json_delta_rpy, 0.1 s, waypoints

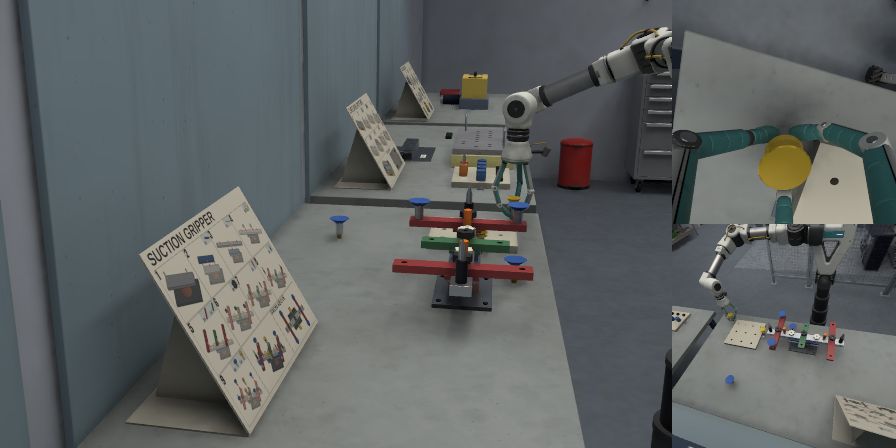R 350 -659 30, 0 0 -100, 26 97 0, 14, tips 0 -13 198, 11 6 198, -12 7 198. Base. Camera 455 1519 603, 17 -95 -27, -98 -18 0

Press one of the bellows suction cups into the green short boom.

{"arm": {"position": {"x": 0.0, "y": 0.0, "z": 34.0}, "grip": 0.00, "thumb": {"thumb_x": 0.0, "thumb_y": 12.1, "thumb_z": -4.1}, "index": {"index_x": -17.8, "index_y": -10.4, "index_z": -7.2}, "middle": {"middle_x": 17.5, "middle_y": -10.4, "middle_z": -7.1}}, "base": {"forward": 0.0, "left": -0.6, "turn_left": 0.0}}
